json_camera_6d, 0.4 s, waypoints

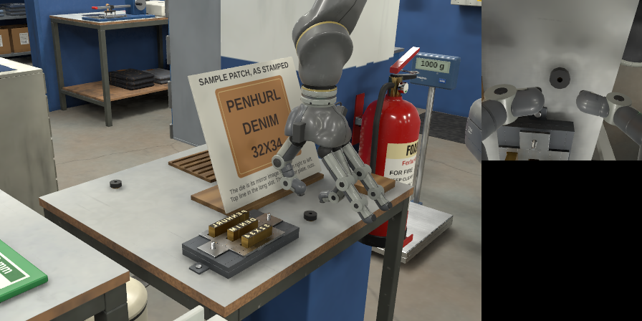R 131 65 960, -1 93 35, 77 23 -59, 29, tips 0 -28 158, 30 125 157, 0 24 160, -30 125 157. Base. Camera 446, 1 -94 -35
{"arm": {"position": [0.131, 0.065, 0.960], "rotation": [0.633, -0.270, 0.725, 0.774, 0.230, -0.590], "gripper": 0.029, "thumb": [0.000, -0.028, 0.158], "index": [0.030, 0.125, 0.157], "middle": [0.000, 0.024, 0.160], "ring": [-0.030, 0.125, 0.157]}, "base": [0.000, 0.000, 0.000]}

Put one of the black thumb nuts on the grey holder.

{"arm": {"position": [0.131, 0.083, 0.968], "rotation": [0.634, -0.272, 0.724, 0.773, 0.231, -0.591], "gripper": 0.027, "thumb": [0.000, -0.026, 0.158], "index": [0.030, 0.125, 0.158], "middle": [0.000, 0.024, 0.159], "ring": [-0.030, 0.125, 0.157]}, "base": [0.000, 0.000, 0.000]}
